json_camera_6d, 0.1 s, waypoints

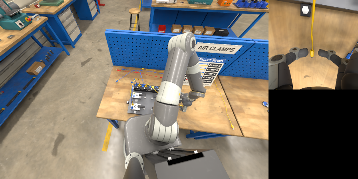R 445 149 918, -4 47 88, 6 -88 48, 27, tips 0 -26 158, 30 125 157, 0 24 160, -30 125 156. Base. Camera 890, 0 -52 -85
{"arm": {"position": [0.445, 0.149, 0.918], "rotation": [-0.997, -0.072, -0.007, 0.060, -0.877, 0.476], "gripper": 0.027, "thumb": [0.000, -0.026, 0.158], "index": [0.030, 0.125, 0.157], "middle": [0.000, 0.024, 0.160], "ring": [-0.030, 0.125, 0.156]}, "base": [0.000, 0.000, 0.000]}

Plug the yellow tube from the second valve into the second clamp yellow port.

{"arm": {"position": [0.441, 0.157, 0.931], "rotation": [-0.997, -0.069, -0.026, 0.049, -0.878, 0.477], "gripper": 0.027, "thumb": [0.000, -0.027, 0.158], "index": [0.030, 0.124, 0.156], "middle": [0.000, 0.024, 0.160], "ring": [-0.030, 0.125, 0.156]}, "base": [0.000, 0.000, -0.001]}
